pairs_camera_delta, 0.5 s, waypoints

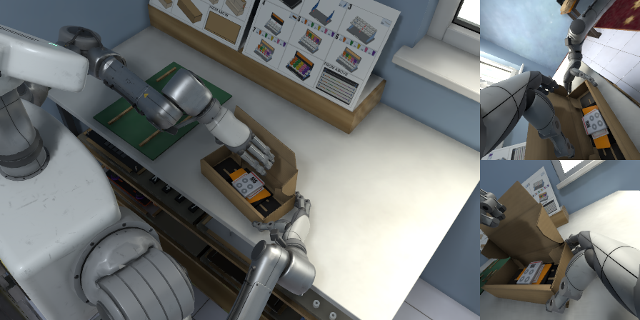R 89 129 1241, -55 -27 79, 79 -48 38, 104, tips 9 -11 131, 24 121 128, 7 120 129, -11 120 128. L 8 -9 1173, 28 40 87, -76 -47 46, 104, tips 8 18 128, 25 -120 130, 6 -120 131, -11 -120 128. Base. Camera 1854, 1 -64 -77

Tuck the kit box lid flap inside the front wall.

R: position x=+0 y=+0 z=+0 rotation rx=+0.1 ry=+0.0 rz=-0.2 grip=-2 thumb thumb_x=-2 thumb_y=+27 thumb_z=+3 index index_x=+0 index_y=-16 index_z=+5 middle middle_x=+0 middle_y=-6 middle_z=+1 ring ring_x=+0 ring_y=-5 ring_z=+2 | L: position x=+81 y=-64 z=-33 rotation rx=-8.5 ry=-12.1 rz=-11.7 grip=-1 thumb thumb_x=+1 thumb_y=-8 thumb_z=+4 index index_x=+0 index_y=+14 index_z=+5 middle middle_x=+0 middle_y=+14 middle_z=+4 ring ring_x=+0 ring_y=+14 ring_z=+3 | base forward=+0 left=+0 turn_left=+0.0
